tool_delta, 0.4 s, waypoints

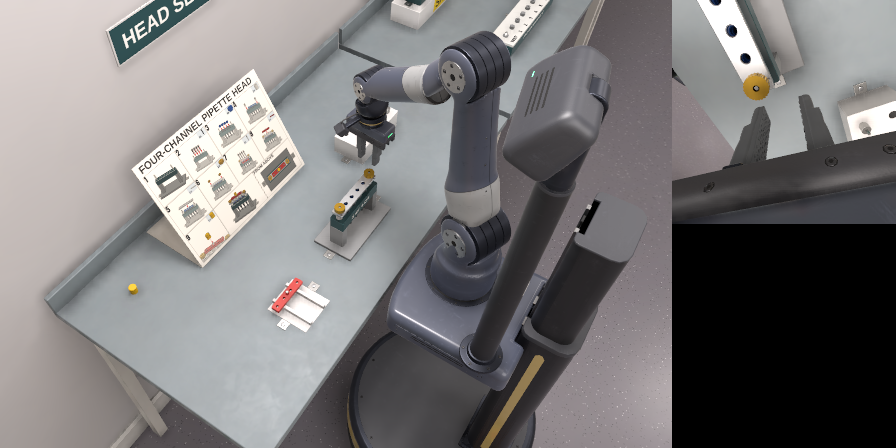R 86 1094 1047, 1 100 1, -78 0 62, 32. Base. Camera 1262, 0 79 61, 100 -1 0

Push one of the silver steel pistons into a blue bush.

R471524503500499418500 B500500500
